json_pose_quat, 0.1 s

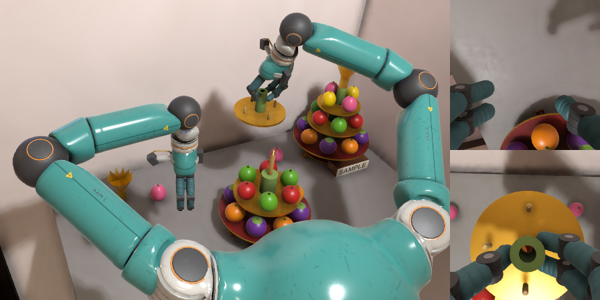R 570 -80 350, 38 10 -92, 26 -97 0, 17, tips 0 -17 144, 12 18 146, -12 16 146. L 407 160 196, 0 -1 -100, 99 -17 0, 55, tips 0 36 145, 12 -35 146, -12 -35 146. Base. Camera -392 331 967, 75 -25 -61, -27 -96 6
{"right": {"position": [0.570, -0.080, 0.350], "rotation": [0.025, -0.972, -0.128, -0.197], "gripper": 0.017, "thumb": [0.000, -0.017, 0.144], "index": [0.012, 0.018, 0.146], "middle": [-0.012, 0.016, 0.146]}, "left": {"position": [0.407, 0.160, 0.196], "rotation": [0.001, 0.764, 0.645, -0.003], "gripper": 0.055, "thumb": [0.000, 0.036, 0.145], "index": [0.012, -0.035, 0.146], "middle": [-0.012, -0.035, 0.146]}, "base": [0.000, 0.000, 0.000]}

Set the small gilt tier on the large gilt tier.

{"right": {"position": [0.568, -0.080, 0.355], "rotation": [0.025, -0.972, -0.128, -0.196], "gripper": 0.002, "thumb": [0.000, 0.011, 0.130], "index": [0.012, -0.007, 0.135], "middle": [-0.012, -0.005, 0.136]}, "left": {"position": [0.423, 0.204, 0.175], "rotation": [0.001, 0.778, 0.628, -0.003]}}
